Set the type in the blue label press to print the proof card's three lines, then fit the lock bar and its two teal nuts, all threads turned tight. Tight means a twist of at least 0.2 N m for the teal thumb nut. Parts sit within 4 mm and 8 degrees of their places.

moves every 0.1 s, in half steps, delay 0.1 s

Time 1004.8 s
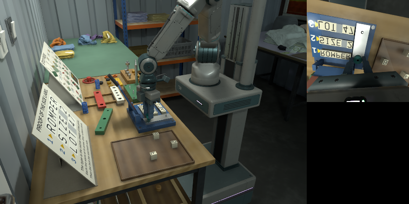C526 R490624469500600499557499418026e547500485

hold
hold
R500502500500474500500
R500502500500428500500
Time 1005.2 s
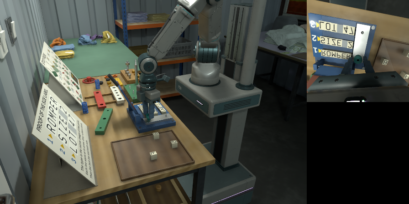C526 R490624469500600500558500419033e548500485

R500500502500392498500
R498498500500380498500
R500498500500380500500
R500500500498380500500
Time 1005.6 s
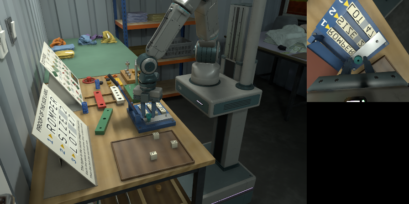C526 R490624469501600500598499481033e542498490

R500500502498378500500
R498500500500378500500
R500500500500380500500
R500500500500380498500
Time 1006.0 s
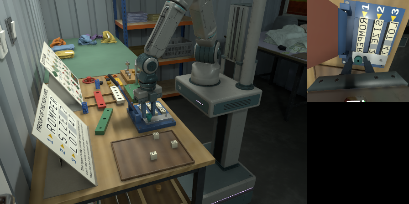C526 R490624469500600500571500571033e535495498

R500500502500380498500
R500500500500380500500
R502500500500378500500
R500500500500378500500
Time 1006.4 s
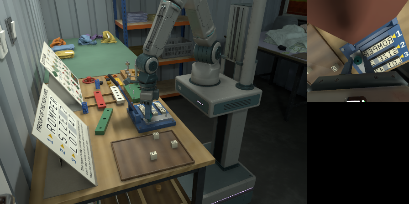C526 R490624469500600499502501600033e530494503

R500500500500380500500
R500500500500380500500
R500500500500380500500
R500500502500380500500
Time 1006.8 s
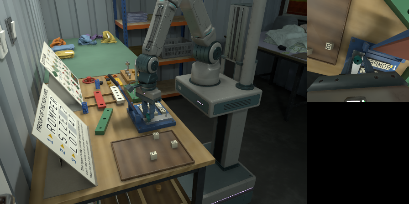C526 R491624469500600500425500566033e525494508

R500500500500380500500
R500500500500380500500
R500500500500380500500
R500500502500378500500
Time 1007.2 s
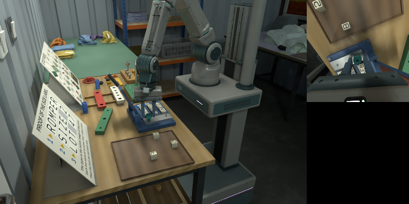C526 R490624469500600500403500474033e517495515

R500500500500404500467
R500500500500452500500
hold
hold
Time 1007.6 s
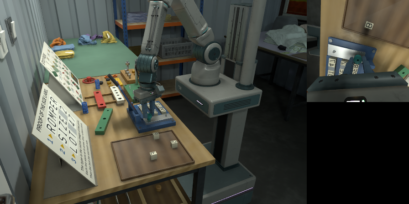C526 R491624470500600500424500436026e514496518

R500500498500526500500
R500500498500572500500
R500500498500608500500
R498500498500622500500
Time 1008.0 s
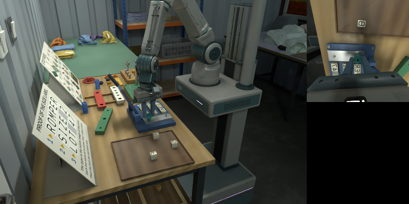C526 R491624470501600500407500463026e516496517

R498500498500624500500
R498500498500624500500
R498500498500624500500
R496498498500624500500
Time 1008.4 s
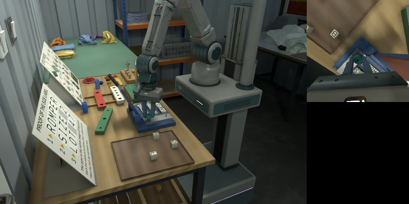C526 R491624470501600500412501548026e522494511

R496498498500622502500
R496498498500622502500
R496498500500624502500
R496498500500624502500
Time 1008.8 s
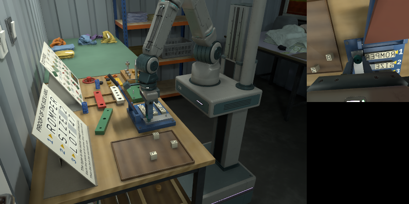C526 R491624469501600500490501600026e529494504

R496498500500624502500
R496498500500624502500
R496498502500624502500
R496498502502624500500
